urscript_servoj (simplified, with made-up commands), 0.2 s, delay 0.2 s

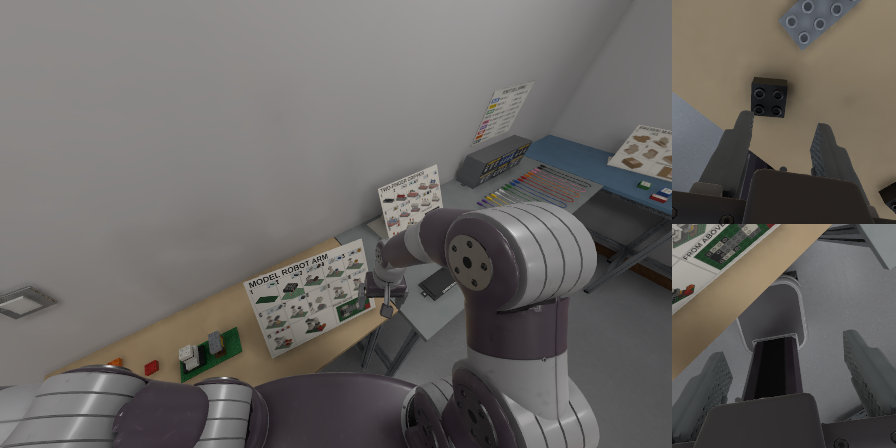R joints -13 0 24 123 0 32 13, 324 -128 268, 0 0 -100, 0 -100 0, 94. L joints 94 38 34 112 -14 -4 -12, 43 465 58, 2 0 -100, 93 -37 2, 50. Torso joints 839. Base. Camera 22 1 869, 72 -1 -69, -1 -100 0
right: servoj([-0.2215, 0.0010, 0.4235, 2.1517, 0.0031, 0.5670, 0.2189])
right: rq_move(0)
left: servoj([1.6424, 0.6570, 0.5998, 1.9500, -0.2448, -0.0665, -0.2092])
left: rq_move(121)
set_torso([0.839])
set_base([0.000, 0.000, 0.0000])

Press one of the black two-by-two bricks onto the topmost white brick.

right: servoj([-0.2203, -0.0001, 0.4241, 2.1530, 0.0010, 0.5655, 0.2195])
left: servoj([1.6662, 0.7770, 0.4855, 1.9299, -0.2650, -0.0572, -0.1224])
